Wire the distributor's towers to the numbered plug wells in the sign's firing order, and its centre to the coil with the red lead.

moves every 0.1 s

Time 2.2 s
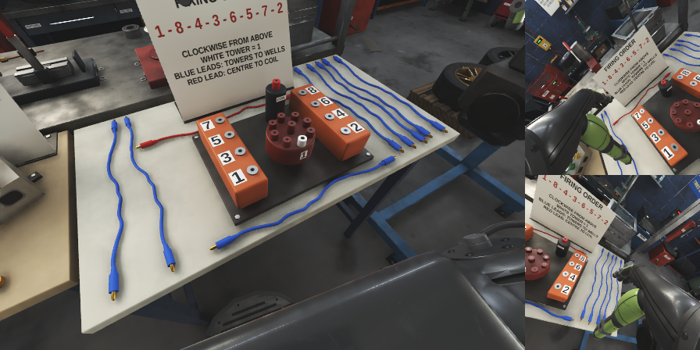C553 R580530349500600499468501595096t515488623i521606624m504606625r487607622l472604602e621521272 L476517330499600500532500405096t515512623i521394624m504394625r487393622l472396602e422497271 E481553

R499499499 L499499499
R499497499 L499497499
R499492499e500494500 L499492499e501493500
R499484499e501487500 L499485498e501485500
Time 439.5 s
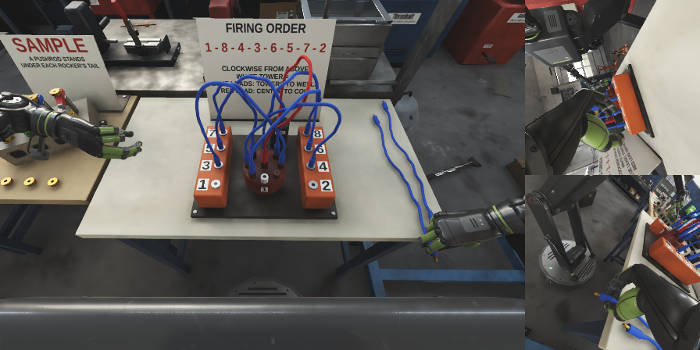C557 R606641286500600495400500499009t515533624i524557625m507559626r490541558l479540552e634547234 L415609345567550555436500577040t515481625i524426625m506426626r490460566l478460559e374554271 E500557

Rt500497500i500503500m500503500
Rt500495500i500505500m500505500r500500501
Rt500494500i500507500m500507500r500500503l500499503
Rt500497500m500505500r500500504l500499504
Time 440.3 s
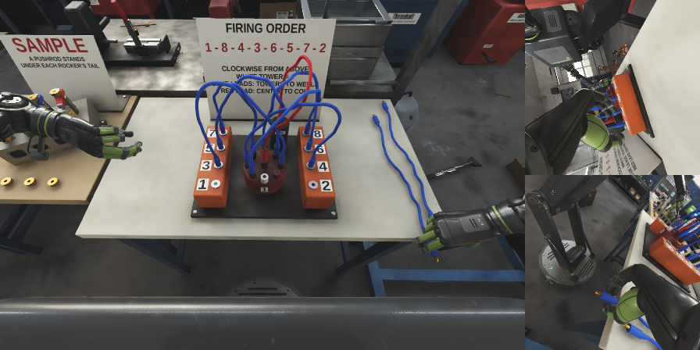C557 R606642286500600495400500499022t515528624i524565625m507566626r490540563l478539558e634548234 L415609345567550555436500577040t515481625i524426625m506426626r490460566l478460559e374554271 E500557

R500501499r500500502
Rr500500502
hold
hold
Rt500505500i499495500m499494500
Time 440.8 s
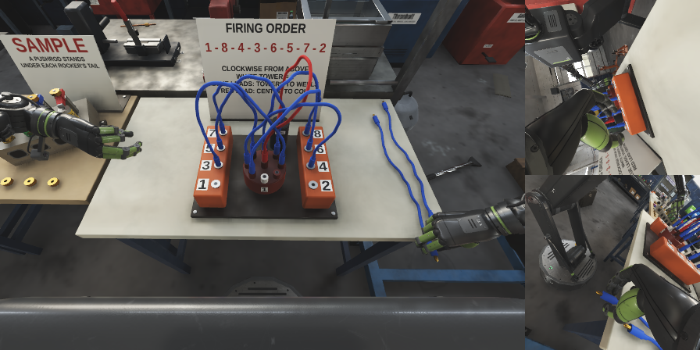C557 R606642286500600495400500499022t515528625i524565625m507566626r490540566l479539559e634548234 L415609345567550555436500577040t515481625i524426625m506426626r490460566l478460559e374554271 E500557

hold
Rt500505500m500494500
Rt500505500i500495500m500494500
Rt500500499i500495500m500494500
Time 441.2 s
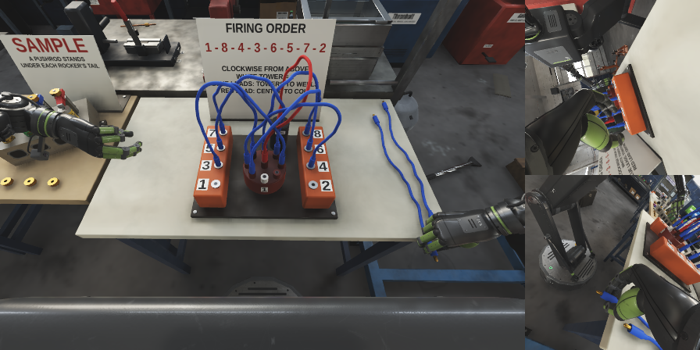C557 R606642286500600495400500499012t515533625i524560626m506559626r490540566l479539559e634548234 L415609345567550555436500577040t515481625i524426625m506426626r490460566l478460559e374554271 E500557

Ri500495500m500499499
Rt500507498i500499499m500497498
Rt501515496i499498498m500496497r500501498l500501498
Rt502519495i499496498m499493497r500500497l500500497
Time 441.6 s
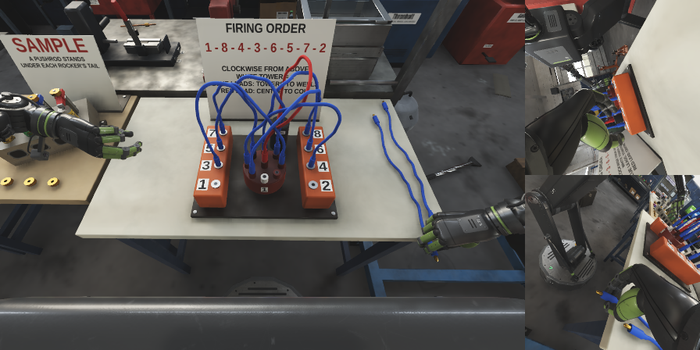C557 R606642286500600495400500499010t515534624i524559625m507559626r491540565l479539558e634548234 L415609345567550555436500577040t515481625i524426625m506426626r490460566l478460559e374554271 E500557

Rt502516496i499494498
Rt501514496m499492497r500500497l501500497
Ri499492497m500491496r500500497
Rl501501498
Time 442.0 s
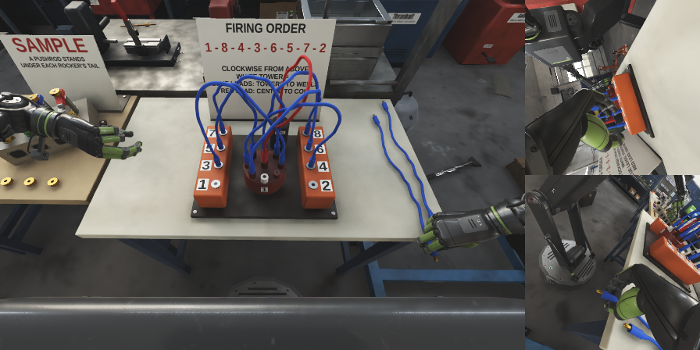C557 R606642286500600495400500499009t515535624i524559625m506559626r491540561l479539555e634548234 L415609345567550555436500577040t515481625i524426625m506426626r490460566l478460559e374554271 E500557

Rr499500497l500500498
hold
Rt501507498i499497499m499496498r500500499
Rt500501500i500501500m499500500r501500501l500500501
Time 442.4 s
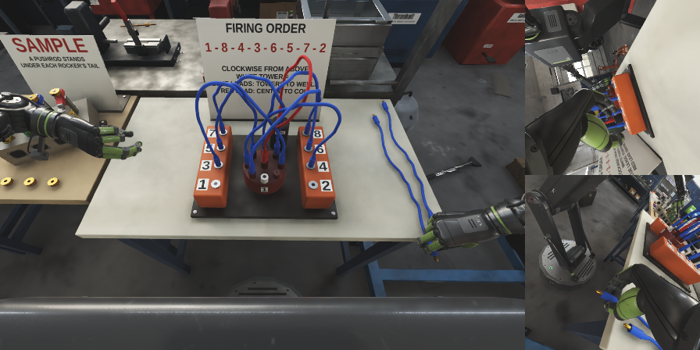C557 R606642286500600495400500499010t515534625i524559625m506559626r490540559l479539553e634548234 L415609345567550555436500577040t515481625i524426625m506426626r490460566l478460559e374554271 E500557

Rt500498500i500502500m500502500
Rt500496500i500504500m500504500
Rt500494500i500506500m501507500r500500502l501500502
Ri500505500m500506499r499500503l500500503
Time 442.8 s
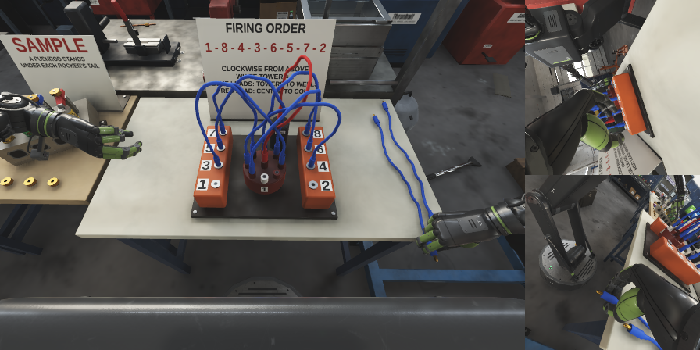C557 R606642286500600495400500499020t515529625i524564625m506564626r491540561l479539555e634548234 L415609345567550555436500577040t515481625i524426625m506426626r490460566l478460559e374554271 E500557

Rt500498499i500502500m500503499r499500503
Rr499501503l500500503
Rt500501500r500500502
R500498499r500500502
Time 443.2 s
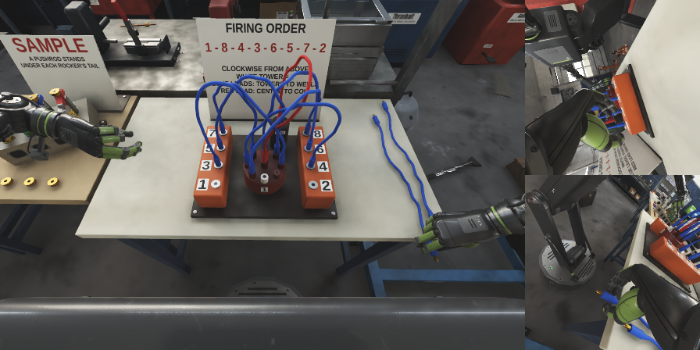C557 R606642286500600495400500499022t515528624i524565625m506566625r490540565l479539559e634548234 L415609345567550555436500577040t515481625i524426625m506426626r490460566l478460559e374554271 E500557

Rr500500502l500500501
hold
hold
Rt500506499i500496500m500496500
hold
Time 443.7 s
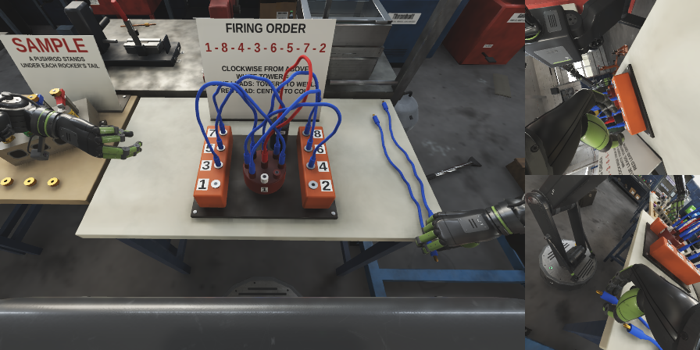C557 R606642286500600495400500499018t515531624i524563625m506564625r490540566l479539559e634548234 L415609345567550555436500577040t515481625i524426625m506426626r490460566l478460559e374554271 E500557

Rt500505500i500496500m500496500
Rt500503500i500496500m500496500
Rt500498500i500495500m500496500
Ri499500500m500495500
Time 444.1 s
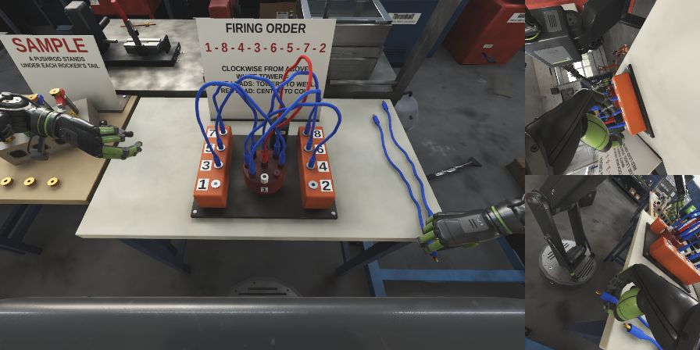C557 R606642286500600495400500499013t515532625i524559626m506560625r490540566l479539559e634548234 L415609345567550555436500577040t515481625i524426625m506426626r490460566l478460559e374554271 E500557

Rt500505499i499499500m500500499
Rt501513497i499498499m500499499r500500498l500500498
Rt502518495i499494498m500497498r500500497
Rt501514495i499493497m499494497l501500497
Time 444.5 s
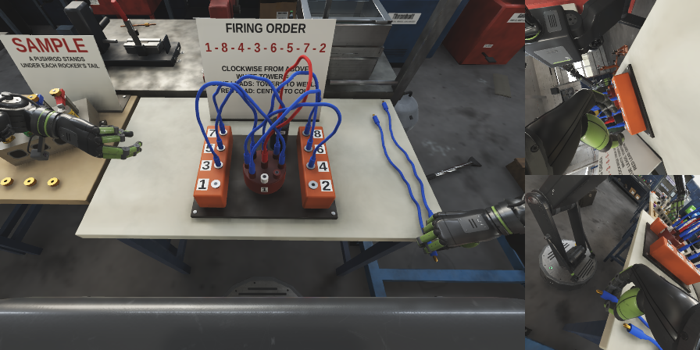C557 R606642286500600495400500499010t515535624i524560626m507561625r490540564l478539558e634548234 L415609345567550555436500577040t515481625i524426625m506426626r490460566l478460559e374554271 E500557

Rt501513496i499491497m499493497r500500497
Rr500500497l501501498
Rl501500498
Rt502513496i499493498r500500497l500500498
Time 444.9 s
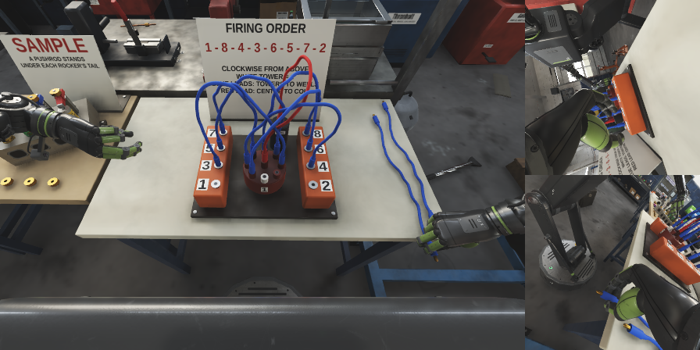C557 R606642286500600495400500499010t515535624i524559625m506560625r490540561l479540555e634548234 L415609345567550555436500577040t515481625i524426625m506426626r490460566l478460559e374554271 E500557

hold
Rt501507498i499496499m500497499r500500499
Rt499500500i500499500m500499500r500500501l500500501
R500497499t500498500i500502500m500502500
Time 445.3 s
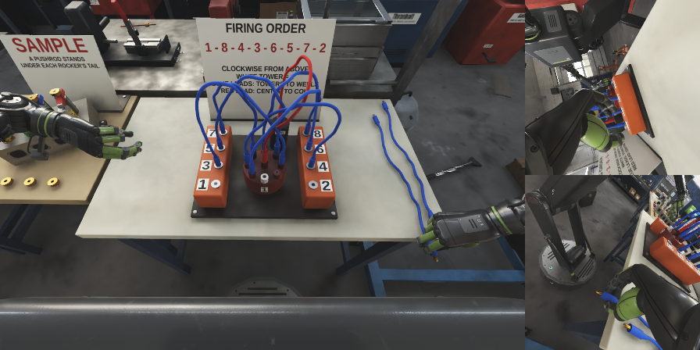C557 R606642286500600495400500499012t515533624i524560626m506561625r490540560l479540554e634548234 L415609345567550555436500577040t515481625i524426625m506426626r490460566l478460559e374554271 E500557

R500495499t500496500i500504500m500504500
R499490500t500490500i500511500m500511500r500500502l501500502
R499485500t500486500i500514500m500513500r500500503l500500502
R500481500t500489500i500510500m500510500r500501503l500500503
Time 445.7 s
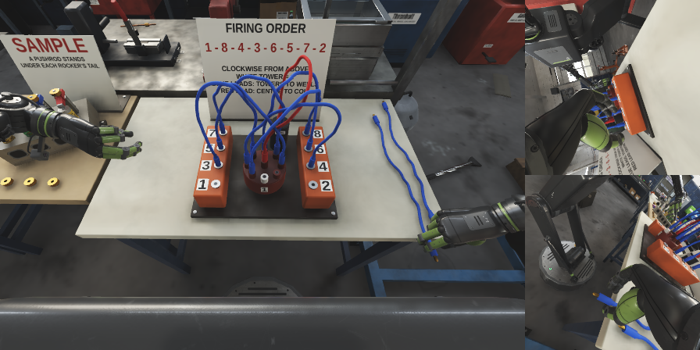C557 R606637286500600495400500499034t515522624i524572626m506572625r491540563l479540557e634546232 L415609344567550555436500577040t515481625i524426625m506426626r490460566l478460559e374554271 E500557

R500481500m500504500r500500502
R500486500r500500502l500500502
R500493499
Rr499500502
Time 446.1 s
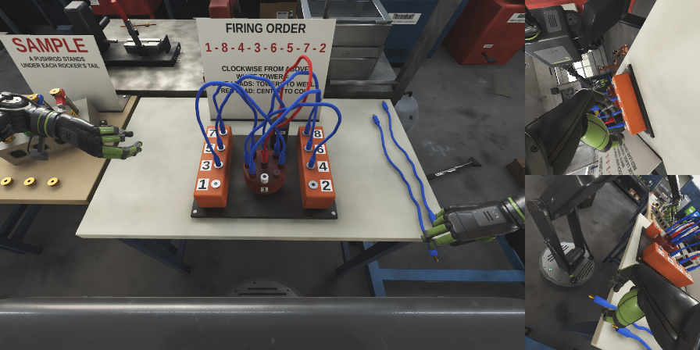C557 R606633286500600495400500499040t515519624i524574626m506574625r490540566l478540559e634544230 L415609345567550555436500577040t515481625i524426625m506426626r490460566l478460559e374554271 E500557

hold
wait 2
R500507499500498500500t500505500i500494500m500495500l501499501
R500514499499497500500
R500516499t500505500i500494500m500495500
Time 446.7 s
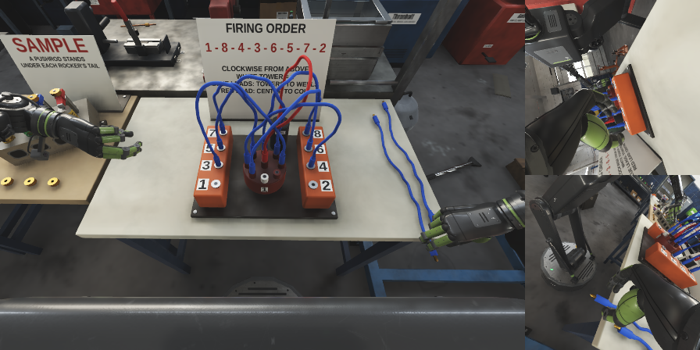C557 R606636286500600494400500496033t515522624i524570626m506571625r490540566l479539560e634546232 L415609345567550555436500577040t515481625i524426625m506426626r490460566l478460559e374554271 E500557

R500515499499499500500t500504500m500497500
R500512499i500497499r500500499l500500499
R500508499500499499500i500499500
R500504499t501504499i499498499m500498499
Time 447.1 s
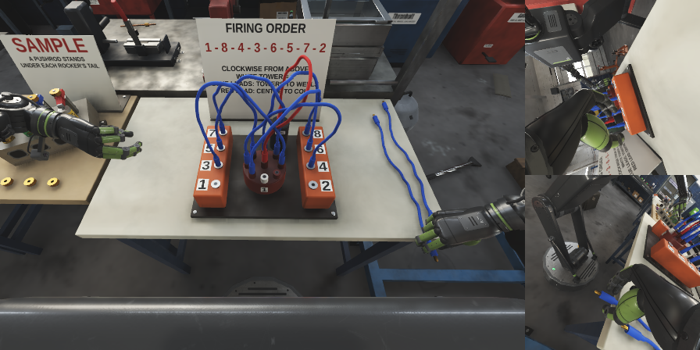C557 R606641286500600493400500495026t515526624i524566625m506568625r490540566l479539559e634548235 L415609344567550555436500577040t515481625i524426625m506426626r490460566l478460559e374554270 E500557

R499502499t500501500i500501500m500499500
Rl500500501
Rm500501501
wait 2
Rt500505500i500496500m500495500
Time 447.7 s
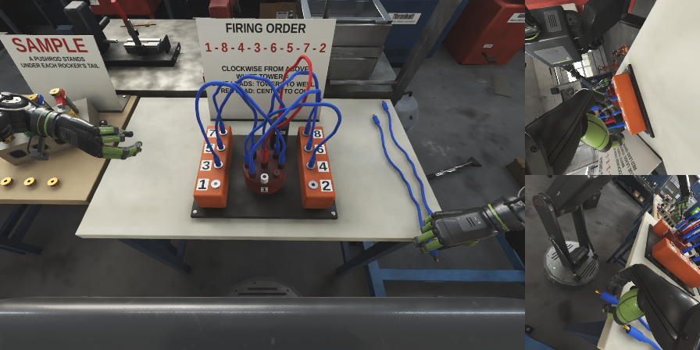C557 R606642286501600493400500495025t515527624i524567625m506567626r490540566l478539560e635548236 L415609344567550555436500577040t515481625i524426625m506426626r490460566l478460559e374554271 E500557

hold
Rt500505500i500496500m500494499
Rt500504500i500496500m500494500
Rt500504500i500496500m500495500
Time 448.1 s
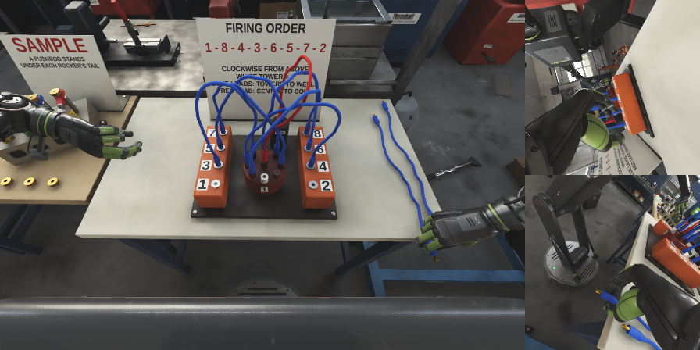C557 R606642286501600493400500495015t515532624i524563625m506561625r490540566l478539560e635548236 L415609344567550555436500577040t515481625i524426625m506426626r490460566l478460559e374554271 E500557

Rt500504500i500496500m500495500
Rt500499500i500495500m500500499
Rt500503499i500499500m500498499
Rt501509497i499498499m500495498r500500499l501500498
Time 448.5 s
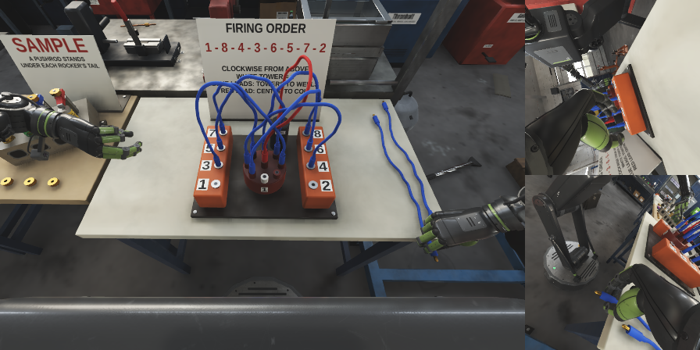C557 R606642286501600493400500495013t515531625i524559626m506559625r490540566l478539560e635548236 L415609345567550555436500577040t515481625i524426625m506426626r490460566l478460559e374554271 E500557

Rt502515495i499497498m500493497r500500497
Rt502516495i499494498m500492497l501501497
Ri499494498r500500497
Rt501513496r500500497l501500497
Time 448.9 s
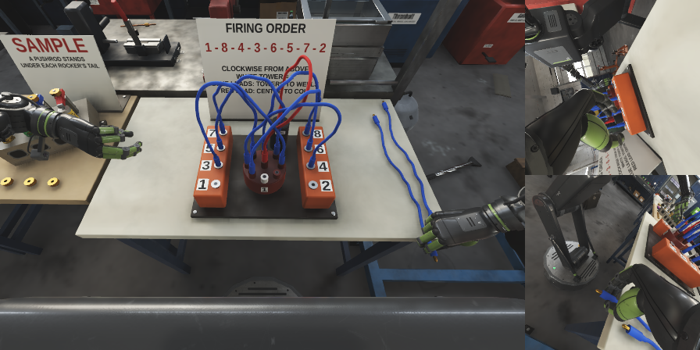C557 R606642286501600493400500495010t516534624i524560625m507559626r490540563l479540557e635548235 L415609344567550555436500577040t515481625i524426625m506426626r490460566l478460559e374554271 E500557

Rl500500498
Rr500500497l500500498
Rt500507498i499497499m499496498r500500499
Rt500501500i501500500m500500501r500500501l500500501
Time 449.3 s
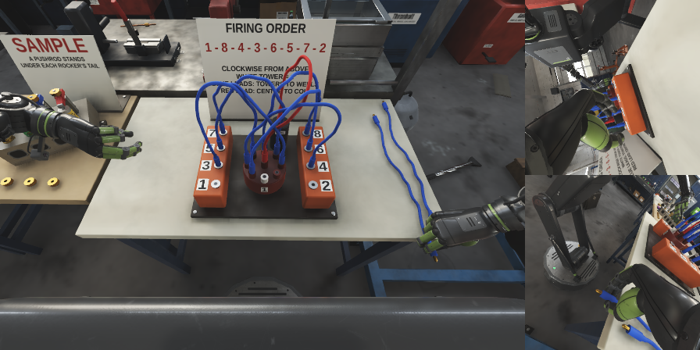C557 R606642286501600493400500495010t515534624i524560625m506559626r490540560l479540554e635548235 L415609344567550555436500577040t515481625i524426625m506426626r490460566l478460559e374554271 E500557

Rt500498500i500502500m500502500
Rt500496500i500504500m500504500
Rt500496500i500505500m500504499
Ri500503500
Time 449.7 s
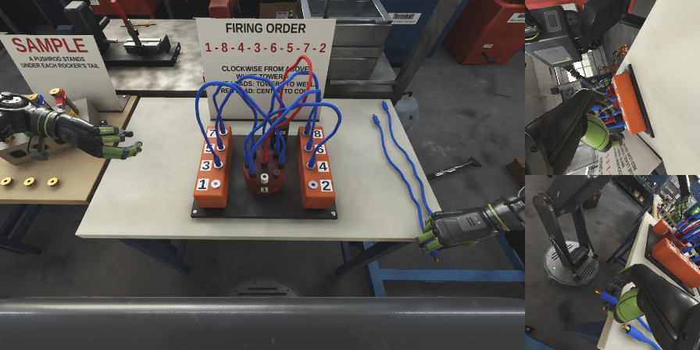C557 R606642286501600493400500495019t515530624i524564625m507563626r490540561l478540556e635548236 L415609344567550555436500577040t515481625i524426625m506426626r490460566l478460559e374554271 E500557

Rm500504500r500500502l501500501
Rm500502500l500500502
Rr500500502
Rt500499500r500500502l500500502
R500498499r500500502
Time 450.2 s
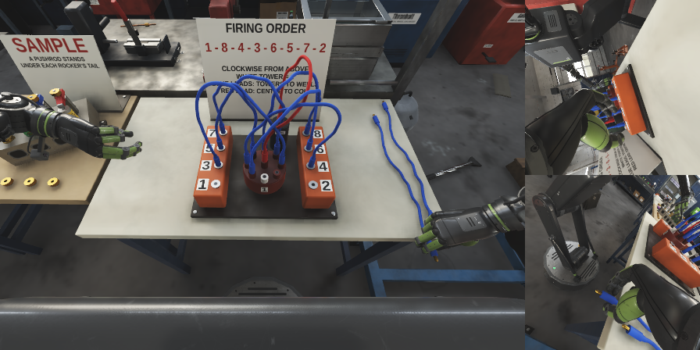C557 R606642286501600493400500495021t515529624i524565625m507565626r490540564l478539558e635548235 L415609344567550555436500577040t515481625i524426625m506426626r490460566l478460559e374554271 E500557

hold
R500499499r500501501l501500501
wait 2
Rt500505500i500495500m500494500
hold
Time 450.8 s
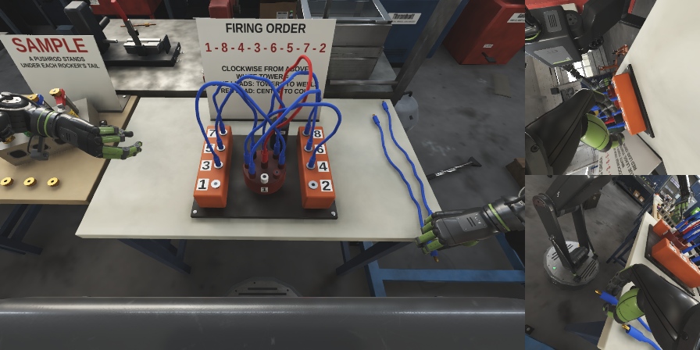C557 R606642286501600493400500495017t515530624i524563625m507563626r490540566l479539559e635548235 L415609345567550555436500577040t515481625i524426625m506426626r490460566l478460559e374554271 E500557

Ri500495500m500494500
Rt500504500i500495500m500494500
Rt500499500i500495500m500494500
Rt500503499i499499499m500498498
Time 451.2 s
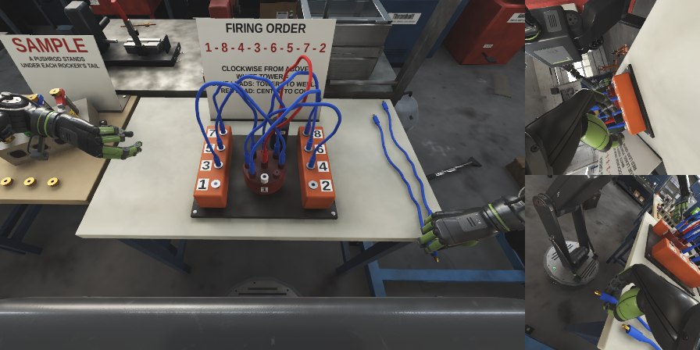C557 R606642286501600493400500495012t515531625i524558626m507558627r490540566l479539559e635548235 L415609345567550555436500577040t515481625i524426625m506426626r490460566l478460559e374554271 E500557

Rt501509497i499498498m499497497r500500499l500500499
Rt502516495i499497498m499496497r500500497l500500497
Rt501516495i499495498m499494497
Ri499494498r500500497
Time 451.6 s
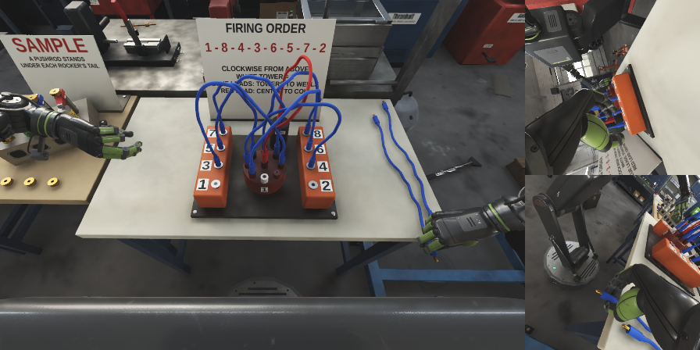C557 R606642286501600493400500495010t515534624i524559625m506558625r490540563l479540557e634548235 L415609344567550555436500577040t515481625i524426625m506426626r490460566l478460559e374554271 E500557

Rt501513496r500500497l501501498
Rm500493497l501501498
Rr500500497l501501498
R498494499502499501500t502525490i498488496m499488494r500500497l500500498
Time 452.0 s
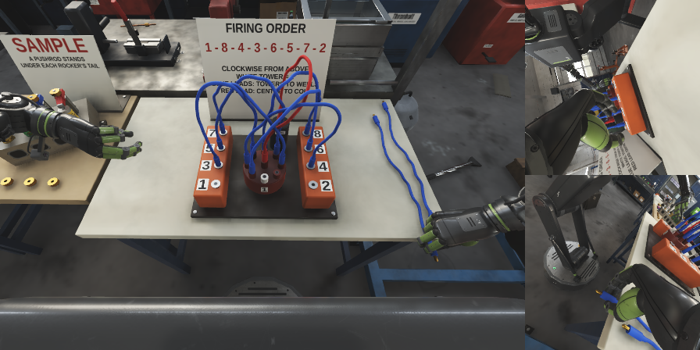C557 R606642286500600494400500494010t515534624i524559625m507558625r490540560l479541554e635548235 L415609344567550555436500577040t515481625i524426625m506426626r490460566l478460559e374554271 E500557

R493485498505499502500t505539480i496480492m498481490r500501498l500500498
R486478498509498503500t506544474i496477490m498478487r500501498l500500498
R478476499513496505500t507544474i496477489m498477487
R472477500515494506500t507544473r499501498l500501498
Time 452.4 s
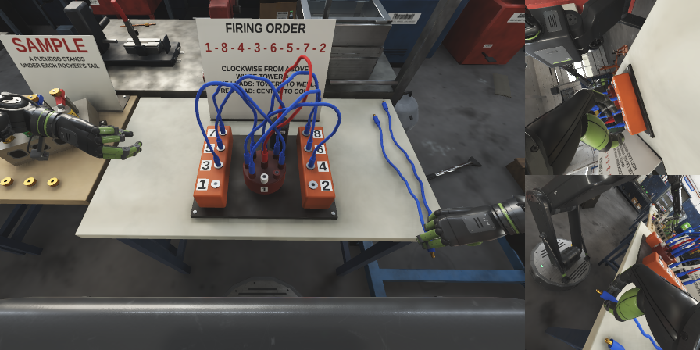C557 R599633286494599509401495490008t515535624i521558625m506557625r490541558l479541552e634543229 L415609344567550555436500577040t515481625i524426625m506426626r490460566l478460559e374554271 E500557

R468479501515494505500i499476488
R466481503515494506500t506544473
R466482504515493506500r500501499
R466483505514493506500
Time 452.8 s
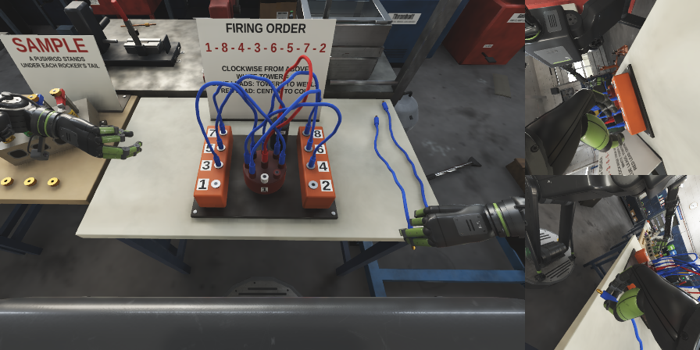C557 R583625289484594530403491478008t516535624i522559625m505557625r490542556l478542551e633540224 L415609345567550555436500577040t515481625i524426625m506426626r490460566l478460559e374554271 E500557

R465483507514493507500
R465483508514493507500
R465484509514493507500e501509503
R464484510514493507500e502511506
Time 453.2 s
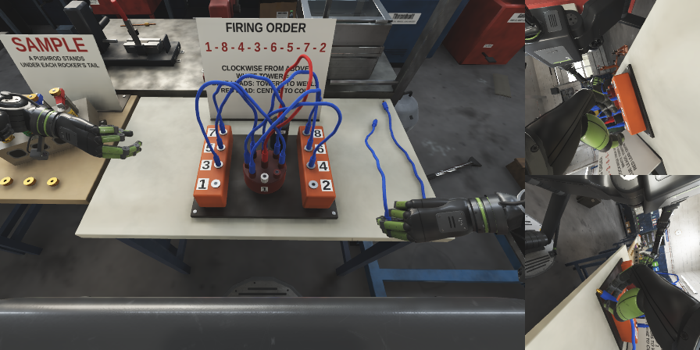C557 R567617293471584546407487466008t516535624i522559625m505557625r490542556l478542551e633541224 L415608345567550555436500577040t515481625i524426625m506426626r490460566l478460559e374554271 E500557

R465483511514494507500e502512509
R465483512514494506500
R464483514514494507500t505544473r500501500
R463483515515495507500
